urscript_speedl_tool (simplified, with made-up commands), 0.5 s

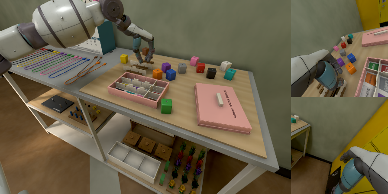R 704 132 -84, 0 100 0, 64 0 77, 119, tips 21 -14 152, 30 130 154, 6 130 155. L -5 269 634, 6 100 1, -89 6 -45, 16, tips 21 -40 153, 29 -76 155, 6 -76 154. Base. Head 40 39. Camera 380, 0 63 78, 100 0 0

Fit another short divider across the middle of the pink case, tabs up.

right: speedl(in_tool([0.000, 0.000, 0.000, 0.00, 0.00, 0.00]), a=5)
right: rq_move(0)
right: set_thumb([0.000, 0.000, 0.000])
right: set_index([0.000, 0.000, 0.000])
right: set_middle([0.000, 0.000, 0.000])
left: speedl(in_tool([-0.117, -0.039, 0.010, 0.01, -0.06, -0.71]), a=5)
left: rq_move(221)
left: set_thumb([0.000, 0.000, 0.000])
left: set_index([0.000, 0.000, 0.000])
left: set_middle([0.000, 0.000, 0.000])
set_base([0.000, 0.000, 0.000])
set_head([0.00, 0.00])
